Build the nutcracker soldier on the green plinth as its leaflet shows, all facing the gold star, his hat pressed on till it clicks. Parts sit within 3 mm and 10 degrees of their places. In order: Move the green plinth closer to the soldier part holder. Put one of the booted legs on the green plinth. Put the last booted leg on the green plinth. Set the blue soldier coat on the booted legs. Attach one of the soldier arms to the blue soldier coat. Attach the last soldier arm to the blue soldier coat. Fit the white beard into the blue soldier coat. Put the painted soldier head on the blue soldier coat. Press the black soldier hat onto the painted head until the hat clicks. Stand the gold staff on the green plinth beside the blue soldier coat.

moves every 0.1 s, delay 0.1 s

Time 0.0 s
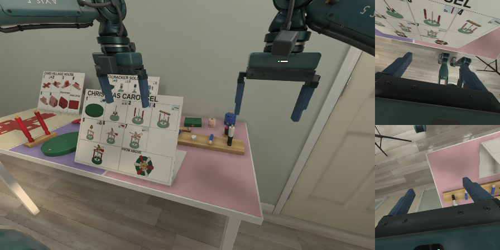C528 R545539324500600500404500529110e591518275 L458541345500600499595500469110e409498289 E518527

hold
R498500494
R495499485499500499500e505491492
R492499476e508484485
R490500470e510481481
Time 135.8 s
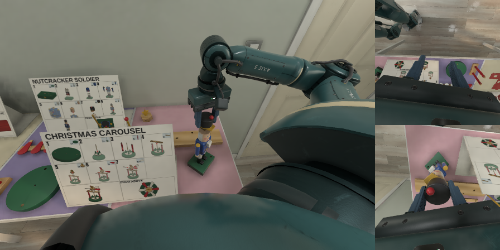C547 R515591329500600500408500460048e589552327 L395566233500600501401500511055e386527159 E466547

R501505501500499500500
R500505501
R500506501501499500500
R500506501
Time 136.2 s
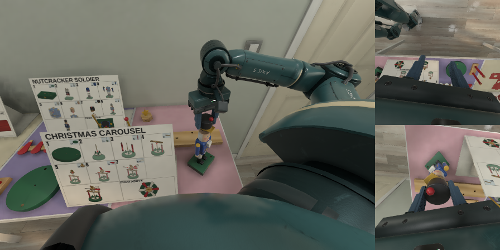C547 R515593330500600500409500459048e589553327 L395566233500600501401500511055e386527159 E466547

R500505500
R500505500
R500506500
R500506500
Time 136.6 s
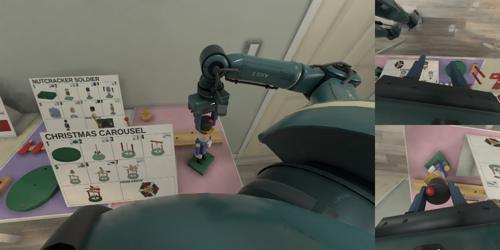C547 R515596330500600500409500458048e590554327 L395566233500600501401500511055e386527159 E466547

R500505500
R500504500
R500503500
hold
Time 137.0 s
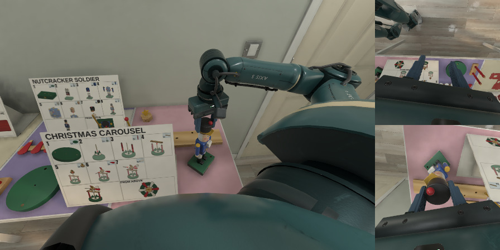C547 R515597330500600501409500458048e590554326 L395566233500600501401500511055e386527159 E466547

hold
R500500500
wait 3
R500500500500500500515
R500500500500500500514
hold
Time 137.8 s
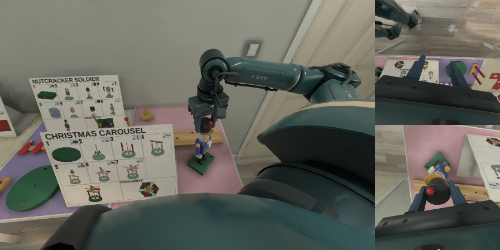C547 R515597330500600501409500458057e590554326 L395566233500600501401500511055e386527159 E466547

hold
hold
hold
R500491500
R500480500
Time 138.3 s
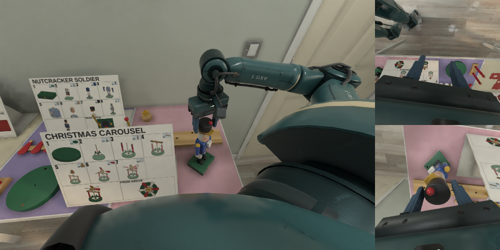C547 R515596330500600501409500458062e590554327 L395566233500600501401500511055e386527159 E466547

R499473500
R500472500
R500481500
hold
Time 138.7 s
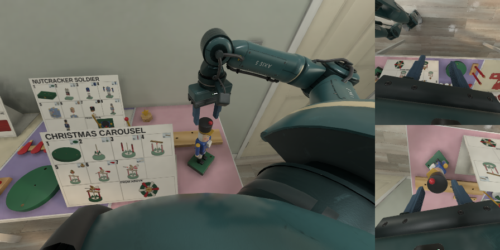C547 R515585330500600501409500458062e588551328 L395566233500600501401500511055e386527159 E466547

hold
hold
Re500497500
Re503488499
Re503486499
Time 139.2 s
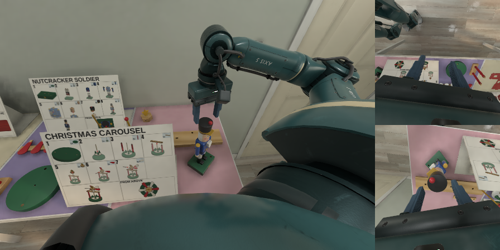C547 R515585330500600501409500458062e588549328 L395566233500600501401500511055e386527159 E466547

Re503485499
Re504486499
Re503486498 Le500499499
Re502487498
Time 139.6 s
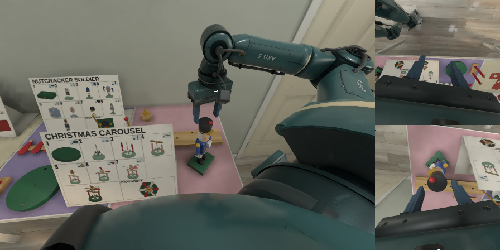C547 R515585330500600501409500458062e590543327 L395566233500600501401500511055e386527159 E466547

Re502487498 Le500499500
Re501487498
Re500488498
Re500487498
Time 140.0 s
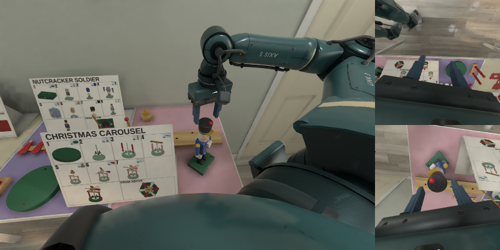C547 R515585330500600501409500458062e590538327 L395566233500600501401500511055e386526159 E466547

R500500500499500500500e501488498
Re500493499
R500500500
hold
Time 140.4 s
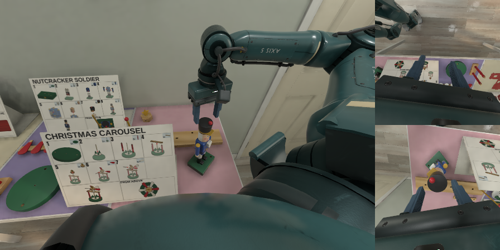C547 R515585330500600500409500458062e590535326 L395566233500600501401500511055e386526159 E466547

hold
R499497501500506501471
R498494503500512501500
R496493505499516501500
R494494507499518501500
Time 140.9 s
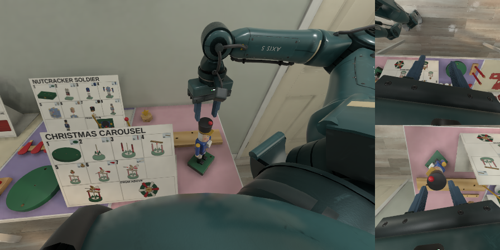C547 R514583331499600499404499472039e590534326 L395566233500600501401500511055e386527159 E466547

R493496508499519502500
R492497508499519502500
R492499508498519502500
R491500508498519501500
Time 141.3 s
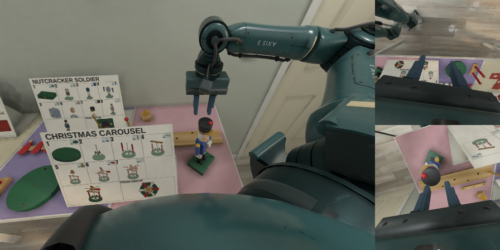C547 R511582334496600498400496500033e588534328 L395566233500600501401500511055e386527159 E466547

R491501508498518501500
R491501508498518501500e494495503
R491502507498519501500
R490502507498519501500
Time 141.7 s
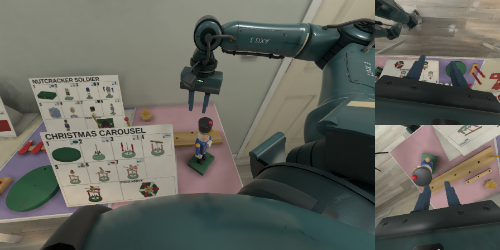C547 R507582337494600496404495528033e585532329 L395566233500600501401500511055e386526159 E466547

R490503507498519501500
R490503506498519501500
R490503506498519501500
R490503506498519501500
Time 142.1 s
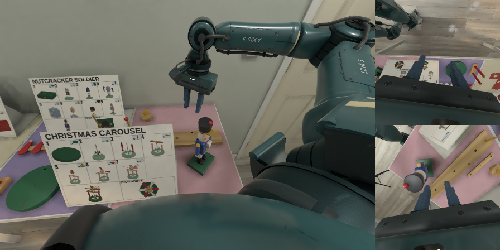C547 R503584340491599495416495554033e582532331 L395566233500600501401500511055e386526159 E466547

R490504506497518501500
R490504505497518501500
R490503505497519501500
R490503505497519501500
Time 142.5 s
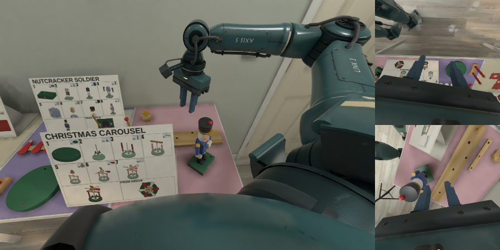C547 R499585342488599494434497575033e579532332 L395566233500600501401500511055e386526159 E466547

R489504505497518501500e492496503
R489504505497518501500
R489504505497519500500
R490504504496519500500
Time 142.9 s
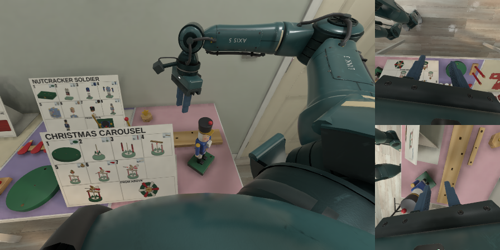C547 R494587344485599493457500590033e576531334 L395566233500600501401500511055e386526159 E466547

R490504504496518501500
R490504504497518501500
R489504504497518500500
R489504504496518500500
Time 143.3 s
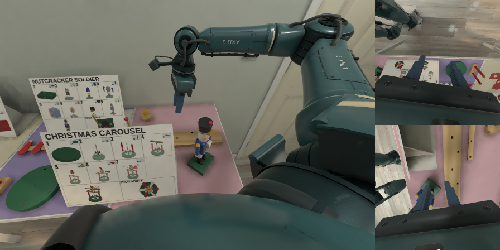C547 R489589346483598491483505598033e573532335 L395566233500600501401500511055e386526159 E466547

R489504504495519500500
R490504504496519500500
R489504504496518500500
R489504504496518501500e493498502
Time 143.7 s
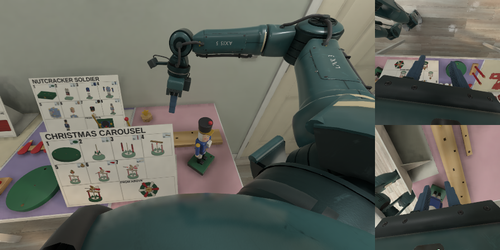C547 R485590348480597490510512599033e569532337 L395566233500600501401500511055e386526159 E466547

R489504504495518500500
R489503504495518500500
R489504503495518500500
R490504503496517500500
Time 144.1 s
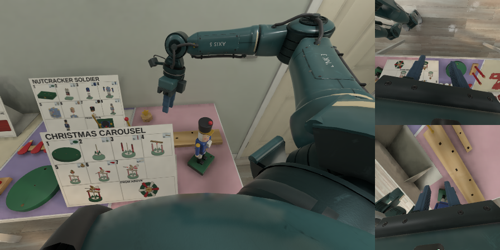C547 R480592349477597489536519591033e566532338 L395566233500600501401500511055e386526159 E466547

R494503502497511500500
hold
hold
R500500500
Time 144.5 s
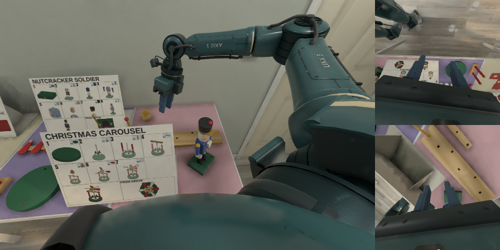C547 R478593350476596488545522587033e564532338 L395566233500600501401500511055e386526159 E466547

R499500500500501500500
R495502501498507500500
R491503503496514500500
R489504504495518500500
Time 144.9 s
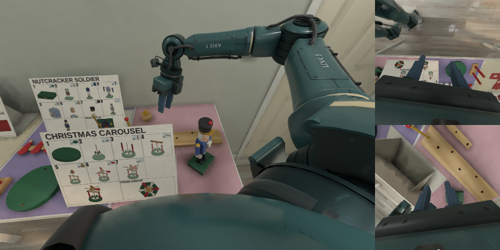C547 R476593350475596488554524581033e563533338 L395566233500600501401500511055e386526159 E466547

R489504503495518500500
R489504503494518500500
R489504503494518499500
R489505503494518499500e491496501
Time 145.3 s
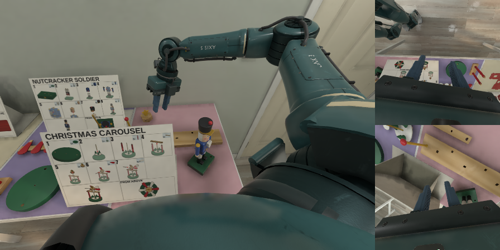C547 R472595352472595487573530561033e559533339 L395566233500600501401500511055e386526159 E466547

R489505503494518500500e491496501
R489503503494518500500e493500501
R489504503494518499500
R489504503494518499500
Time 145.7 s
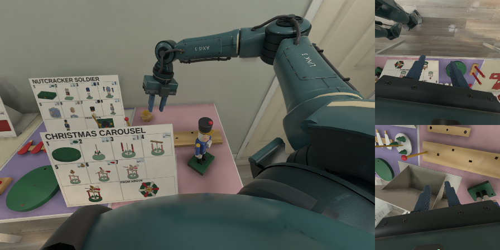C547 R467597353469594486587534537033e555533340 L395566233500600501401500511055e386526159 E466547

R489504503494518500500
R489504503494518500500
R489504503493517499500
R489504503493517499500
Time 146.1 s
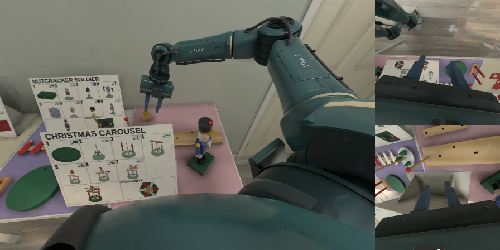C547 R462599354466593486593535509033e551534340 L395566233500600501401500511055e386526159 E466547

R489505503493518500500
R489505503493518500500
R489504503493517499500
R489504502493517499500
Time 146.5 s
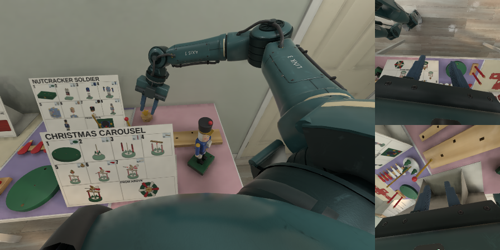C547 R457601355463592485592534481033e547535341 L395566233500600501401500511055e386526159 E466547

R489504502493517499500
R489504503493517500500
R488505503493517500500
R489505503492517499500
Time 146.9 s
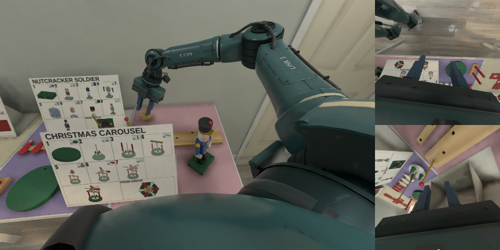C547 R453603356460590485584530455033e544536341 L395566233500600501401500511055e386526159 E466547

R489505502492517499500
R490505502492517499500
R490505502492517499500
R489506502492517500500
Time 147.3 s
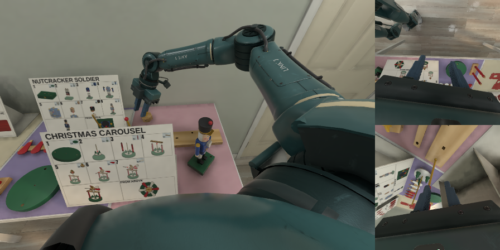C547 R448605357458589484570521432033e540537341 L395566233500600501401500511055e386526159 E466547

R489506502492517500500
R490507501491517499500
R490506501491517499500
R491508501492516499500
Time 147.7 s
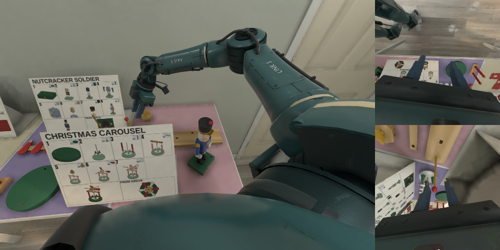C547 R443607358455588484550510414033e536539340 L395566233500600501401500511055e386526159 E466547

R492508500493515499500
R493508500493513499500
R494506500494510500500
R496504500497505500500
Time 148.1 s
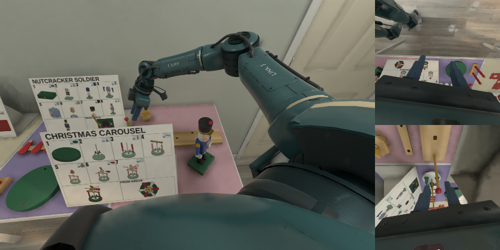C547 R440611358453586484533500406033e533541340 L395566233500600501401500511055e386526159 E466547

hold
hold
hold
R495507498501500500500
R490515497
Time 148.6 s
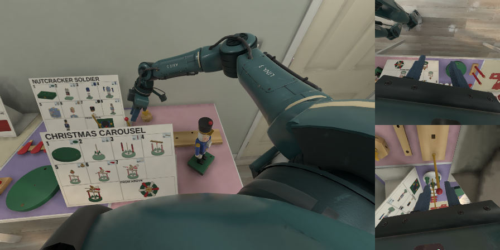C547 R440611358452586484532500405033e532541340 L395566233500600501401500511055e386526159 E466547

R487520496501500499500
R487520497501500499488
R489519496
R492515497
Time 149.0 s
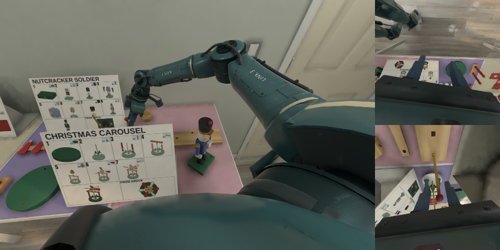C547 R435620356453587485532501405025e525546338 L395566233500600501401500511055e386526159 E466547

R496508499
R498502500
hold
R500500499500500500480
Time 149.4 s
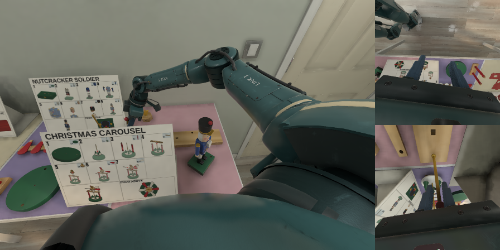C547 R433623356453587485532501405021e524548338 L395566233500600501401500511055e386526159 E466547

hold
hold
hold
hold
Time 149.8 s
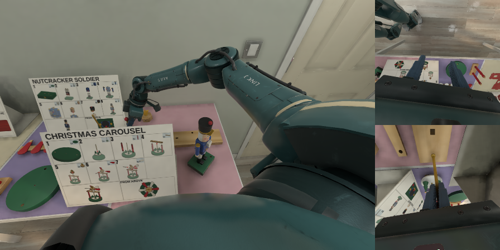C547 R433623355453587485532501405007e524548338 L395566233500600501401500511055e386526159 E466547

hold
R500489500
R500476500e504483502
R501463500e506473501
R502455499e508472501
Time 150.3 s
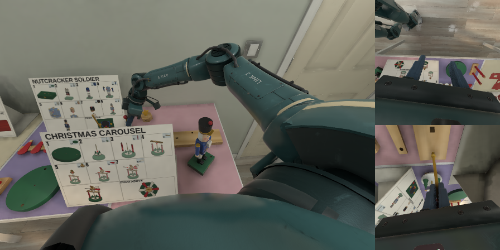C547 R433616355453587485532501405007e525542338 L395566233500600501401500511055e386527159 E466547

R503449500e511472500
R505447500e512472499
R508447499e513471498
R510447499
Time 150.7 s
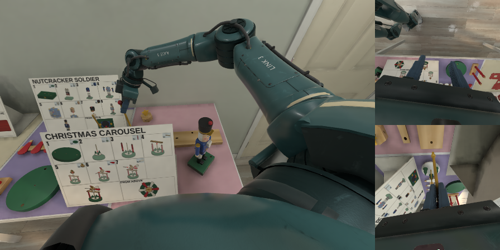C547 R435594355453587485532501405007e531529338 L395566233500600501401500511055e386526159 E466547

R514448500500500498500
R519450500500501496500
R523452500501501495500
R527454500501501495500
